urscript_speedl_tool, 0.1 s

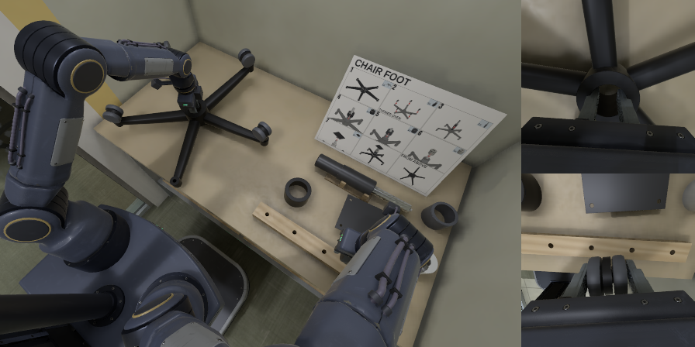R 207 599 76, 0 100 4, 89 2 -45, 54. L -255 664 603, -3 99 14, 3 -13 99, 27. Base. Camera 743, -2 89 45, 100 2 0

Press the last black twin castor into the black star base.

speedl(in_tool([0.020, -0.236, 0.010, 0.02, 0.03, -0.18]), a=5) # right
rq_move(153) # right
speedl(in_tool([0.000, -0.001, 0.026, -0.02, -0.03, -0.77]), a=5) # left
rq_move(174) # left
set_base([0.000, 0.000, 0.00])
